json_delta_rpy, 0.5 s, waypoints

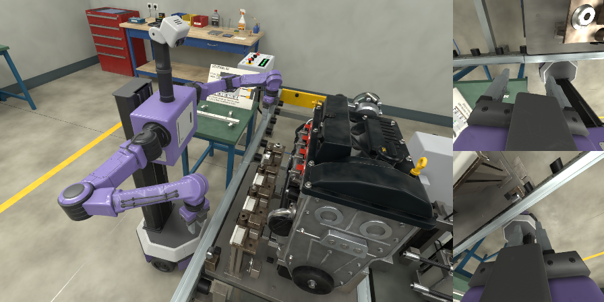R 318 -411 175, 0 1 -100, -50 -86 0, 30. L 493 330 264, 1 0 -100, -35 -94 0, 78. Base. Camera 508 -872 920, -16 77 -62, 97 23 5

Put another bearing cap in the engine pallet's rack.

{"right": {"position": {"x": -0.1, "y": 0.0, "z": -0.1}, "rotation": {"roll": -0.1, "pitch": 0.0, "yaw": 0.0}}, "left": {"position": {"x": -132.2, "y": 155.5, "z": -82.6}, "rotation": {"roll": 0.2, "pitch": 0.3, "yaw": -11.0}}}
